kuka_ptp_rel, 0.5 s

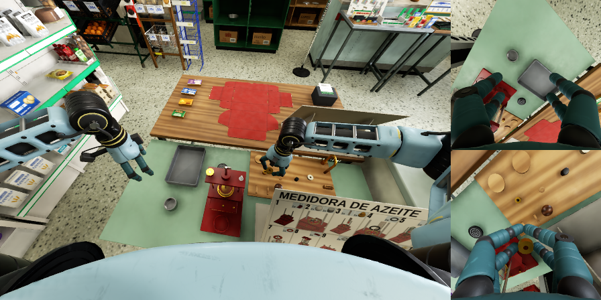R joints 81 56 -104 118 -106 73 18, 395 -198 181, 1 0 -100, -69 -73 -1, 0, tips 18 -10 128, 19 4 125, -19 19 131, -19 -19 131. L joints 77 78 -79 132 -94 90 84, 359 269 296, 0 0 -100, 87 50 0, 72, tips 19 44 131, 19 -44 131, -19 -44 131, -19 44 131. Torso joints 803. Base. Camera 124 -1 730, 55 -1 -84, -2 -100 0

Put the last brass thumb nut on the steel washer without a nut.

R: PTP_REL {A1 7.63, A2 -11.52, A3 6.19, A4 6.20, A5 9.66, A6 8.52, A7 8.45}
L: PTP_REL {A1 0.17, A2 0.01, A3 0.15, A4 0.02, A5 0.24, A6 0.21, A7 0.01}
L: GRIP(71.9)
SET_torso({t1 -1.6})
